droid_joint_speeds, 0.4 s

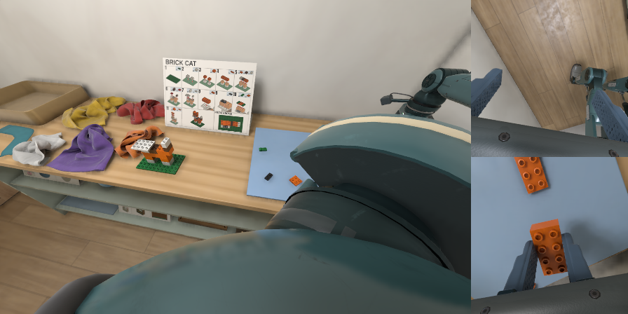R joints 81 127 -93 68 98 -82 -77, 12 -756 93, -2 -1 -100, 30 -95 0, 31. L joints 19 103 -6 108 106 -99 16, 336 469 225, 0 0 -100, 0 -100 0, 110. Torso joints 355. Base. Head -44 46. Camera 87 -56 464, 50 -48 -72, -69 -72 0

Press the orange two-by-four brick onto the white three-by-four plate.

[-0.12, 0.14, 0.18, 0.94, -0.05, 0.02, 0.72, 0.99, 0.00, 0.00, 0.00, 0.00, 0.00, 0.00, 0.00, 0.00, 0.000, 0.000, 0.000, 0.000, 0.00, 0.00]
